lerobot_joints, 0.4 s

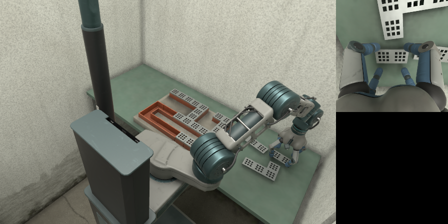R joints 75 -54 44 82 0 54 -64, 532 -330 39, 0 0 -100, 73 68 0, 87, tips 0 -53 157, 53 0 158, 0 53 158, -53 0 158. Torso joints 565. Base. Camera -361 -329 857, 59 47 -66, 66 -75 6
{"j1.pos": 75.5, "j2.pos": -53.9, "j3.pos": 44.1, "j4.pos": 81.9, "j5.pos": -0.2, "j6.pos": 53.7, "j7.pos": -64.4, "grip.pos": 54, "thumb_x.pos": 0.0, "thumb_y.pos": -53.3, "thumb_z.pos": 157.4, "index_x.pos": 52.8, "index_y.pos": 0.0, "index_z.pos": 157.7, "middle_x.pos": 0.0, "middle_y.pos": 52.8, "middle_z.pos": 157.6, "ring_x.pos": -53.0, "ring_y.pos": 0.0, "ring_z.pos": 157.8, "t1.pos": 565.3, "forward.pos": 0.0, "left.pos": 0.0, "turn_left.pos": 0.0}

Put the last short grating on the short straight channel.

{"j1.pos": 74.8, "j2.pos": -53.4, "j3.pos": 46.7, "j4.pos": 81.9, "j5.pos": 0.2, "j6.pos": 51.7, "j7.pos": -64.5, "grip.pos": 55, "thumb_x.pos": 0.0, "thumb_y.pos": -53.9, "thumb_z.pos": 157.4, "index_x.pos": 53.1, "index_y.pos": 0.0, "index_z.pos": 157.7, "middle_x.pos": 0.0, "middle_y.pos": 53.1, "middle_z.pos": 157.6, "ring_x.pos": -52.9, "ring_y.pos": 0.0, "ring_z.pos": 157.9, "t1.pos": 565.3, "forward.pos": 0.0, "left.pos": 0.0, "turn_left.pos": 0.0}
